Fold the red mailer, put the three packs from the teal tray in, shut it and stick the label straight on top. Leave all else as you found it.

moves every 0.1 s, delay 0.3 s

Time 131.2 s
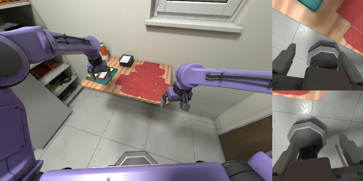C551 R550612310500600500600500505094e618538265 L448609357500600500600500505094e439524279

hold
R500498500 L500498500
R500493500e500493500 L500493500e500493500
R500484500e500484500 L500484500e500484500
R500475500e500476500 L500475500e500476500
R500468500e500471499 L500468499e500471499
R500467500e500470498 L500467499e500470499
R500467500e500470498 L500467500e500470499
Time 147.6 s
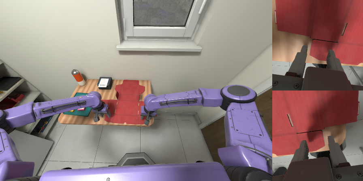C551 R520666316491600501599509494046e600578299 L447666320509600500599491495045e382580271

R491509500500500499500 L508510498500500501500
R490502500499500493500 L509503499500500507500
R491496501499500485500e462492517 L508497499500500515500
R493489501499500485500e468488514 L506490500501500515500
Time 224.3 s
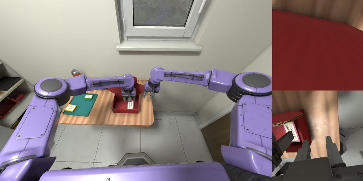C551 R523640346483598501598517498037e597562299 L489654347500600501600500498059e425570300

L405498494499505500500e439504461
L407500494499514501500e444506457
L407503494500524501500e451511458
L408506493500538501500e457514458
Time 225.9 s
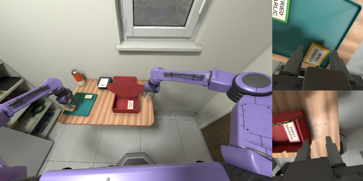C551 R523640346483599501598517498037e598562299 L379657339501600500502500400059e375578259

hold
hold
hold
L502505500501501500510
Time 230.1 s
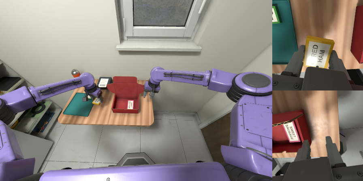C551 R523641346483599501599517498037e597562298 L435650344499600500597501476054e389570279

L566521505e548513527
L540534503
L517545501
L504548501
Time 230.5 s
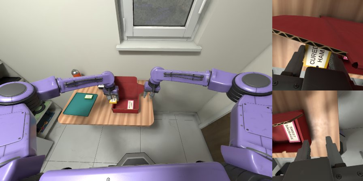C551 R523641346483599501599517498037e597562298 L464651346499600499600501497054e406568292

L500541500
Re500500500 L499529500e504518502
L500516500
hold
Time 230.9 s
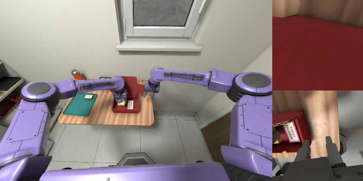C551 R523640346483599501599517498037e598562298 L474662347500600499600500497054e416574297

hold
hold
hold
L500500500500500500508
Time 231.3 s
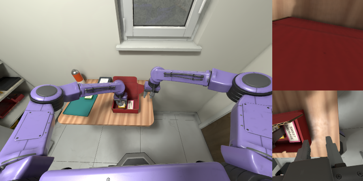C551 R523640346483599501598517498037e597562298 L474670347500600500600500497054e417578298

hold
hold
hold
L500497500
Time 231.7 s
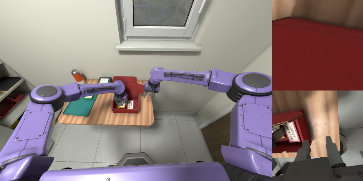C551 R523640346483599501598517498037e597562298 L474670347500600500600500497062e417578298

L500482500
L499465500
L498451500e490473495
L492447499e485472492
L468456497e469478484
L439470495e453484474
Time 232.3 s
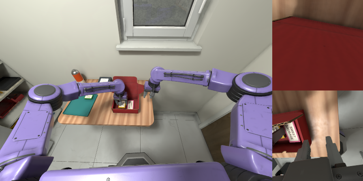C551 R523640346483599501598517498037e598562298 L474666347500600500600500497062e416576297

L416484495e443494466
L405492498e444500462
L404500507e454508466
L407505517e466511472
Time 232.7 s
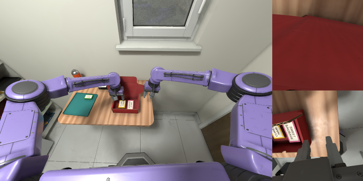C551 R523641346483598501598517498037e597562298 L466651347500600500600500497062e407568293

L412511528e482515486
L415515535500501501500e493518496
L417517540
L420519541
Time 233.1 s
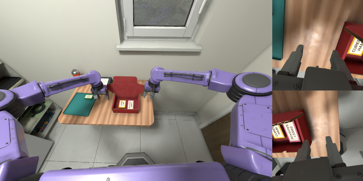C551 R523640346483599501598517498037e598562299 L437650348501600500600499497062e392569282

L433523534
L450527526
L471522515
L486513508
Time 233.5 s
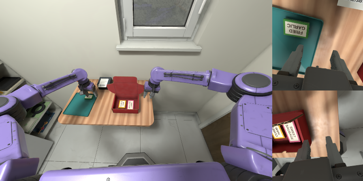C551 R523641346483599501598517498037e598562299 L411655359501600500600499496062e391575282

hold
hold
hold
hold
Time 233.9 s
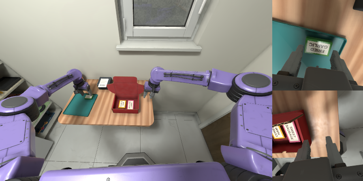C551 R523641346483599501599517498037e598562298 L398662366500600500600500496062e396581286

L502506500500500500516
L503511499
L503519499
L502523499
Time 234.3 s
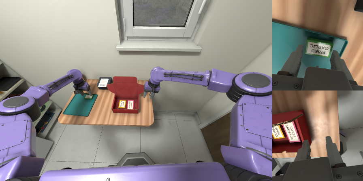C551 R523641346483599501598517498037e598562298 L398662366500600500600500496062e396581286

L500520499
hold
hold
hold
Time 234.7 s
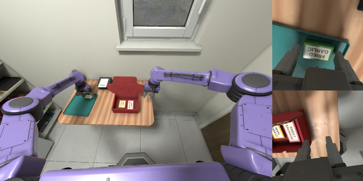C551 R523641346483599501598517498037e597562299 L398668366500600500600500496078e398583287

hold
L500500500500500500497
hold
L500500500500500500497
hold
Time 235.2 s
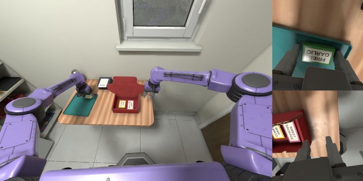C551 R523641346483599501598517498037e597562299 L398670366500600500600500496078e398585287

L501499500500500500497
hold
L500499500500500500497
L500500500
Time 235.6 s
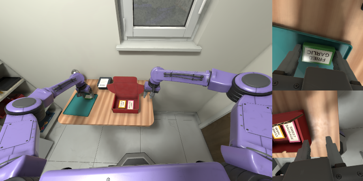C551 R523641346483599501598517498037e598562299 L398670366500600500600500496072e398585287

L500500500500500500497
hold
hold
hold
R497496500498501507500 L500486500e494497495
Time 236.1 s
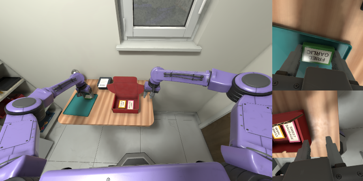C551 R523641346483599501598517498037e598562299 L399670366500600500600500496065e398584287

R494491500495502514500 L504472498e489488493
R490485500492503525500 L520460490
R487479499490504532500 L540457479
R486476499489504537500e528532486 L558463469
R485473500488505539500e525534486 L569472462e485474485
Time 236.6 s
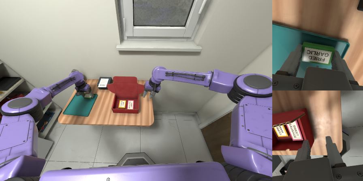C551 R522639346475597498597525497037e599563298 L399665366500600500600500496065e397583286

R485472502488505539500e521536487 L576479459499499500500e492480491
R485471503487506539500 L579484460e499484497
R485469504486506539500 L583487466e511484508
R486468504484507539500 L586491474e523487519
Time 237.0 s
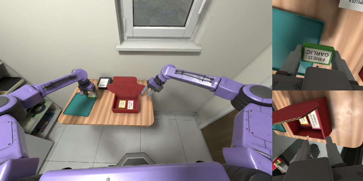C551 R517632346440579488580559487037e607572294 L416654357499600501600501496065e391574282

R486467506481509538500 L589495485e536489528
R486467509477510536500 L590499494e547495534
R485466512471511533500 L589503500e556499536
R484466516465512530500 L584510503e557505532
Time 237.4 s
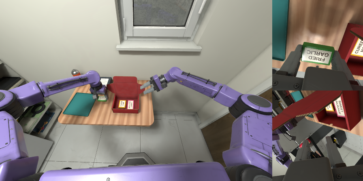C551 R512622347413546483549583472037e612583291 L442650347499600500600501497065e393569283

R482467521456513522500 L562529503e549516526
R481470525448513515500 L538546502e534526517
R479473528443511507500 L516547501e518528509
R479478529441509501500e491492507 L504536500e508521504
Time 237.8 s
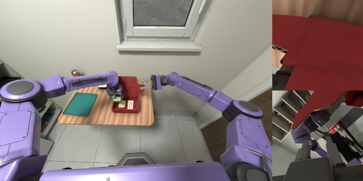C551 R508611350401508487514580441037e610592290 L469651347499600499600501497065e408567293

R481482526447507497500e488478513 L500520500
R486486521456505496500
R491491514471503497500
hold
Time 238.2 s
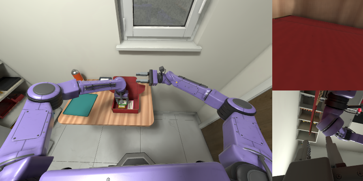C551 R502603359400496499500532405037e607592293 L476664347500600499600500497065e418575298

hold
hold
hold
hold
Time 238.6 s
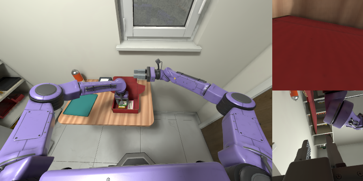C551 R498601364400500503497500400037e603586296 L476666347500600500600500497065e418576298

hold
L499500500500500500508
hold
L500500500
hold
L500496500
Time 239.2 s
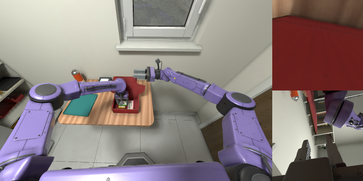C551 R498601364400500503497500400037e603586296 L476666347500600500600500497065e418576298

L499473499501500500500
L495451496502500500500e484472492
R500499499 L481452486508500500500e465467482
L465469473514500500500e446474470
L453489463519500500500e435484460
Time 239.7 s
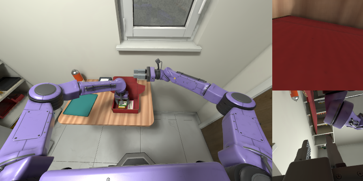C551 R498601364400500503497500400037e603586296 L476664347500600500600500497073e417575298

L451498460521500499500
L465501469516500499500
L481500482
L494500493
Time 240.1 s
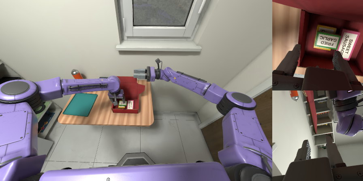C551 R498600364400500503497500400037e603586296 L467652341499599512600501497073e403566290

L499501499500500500500
hold
hold
R499508500500500500494 L499507501500500500460
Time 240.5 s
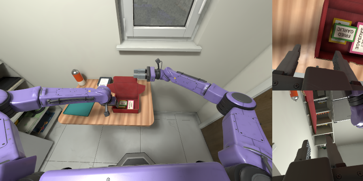C551 R498600364400500503497500400037e604586297 L459652334500596526600500497073e392565281

R500517500 L500514503500500500460
R500526500500499500500 L500521504500499500465
R499527500 L501522505
R499520500 L500517504
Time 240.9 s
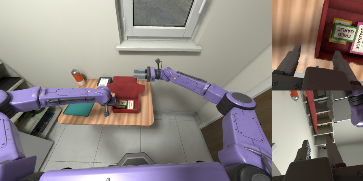C551 R498601364400500503497500400037e603586296 L459653334501597526600500497059e392565281

hold
hold
hold
hold
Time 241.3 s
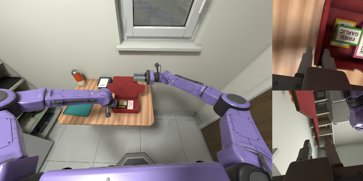C551 R498608364400500502498500400031e602589297 L459659335500597526600500498024e394568283

hold
R500500500500500500470 L500500500499500500476
hold
hold
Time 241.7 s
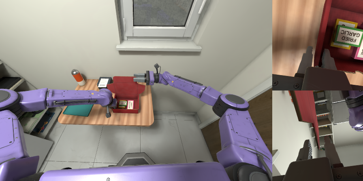C551 R498609364400500502498500400031e601590297 L459660335500597526600500498024e394568284

L500500500500500500500
R500500498506500500500
R500501493518500500500
R500503487534500499500
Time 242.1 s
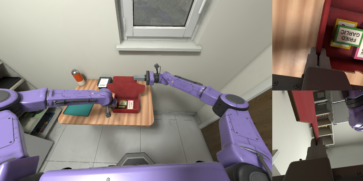C551 R498609364400500502498500400002e601590297 L459660335500597525600500498008e394568284

R500506480550500499500
R500511477561500498500e513520486
R500516477568500498500e511527484
R500521480570500498500
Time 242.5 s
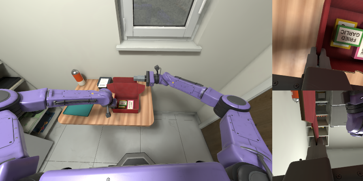C551 R498610361400500502498520402002e603590296 L459660335501597526600500498008e394568284

R500524484571500498500
R500527489571500498500
R500529493571500497500
R500529499571500497500e491530491
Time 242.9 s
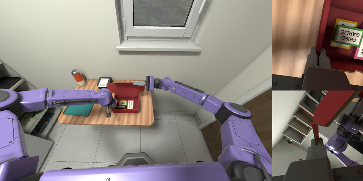C551 R498614354400499502498580440002e606598291 L459660335501597526600500498008e394568284

R500528504571500497500e487530492
R501526509570501498500
R501523514569501498500
R501515510546501499500
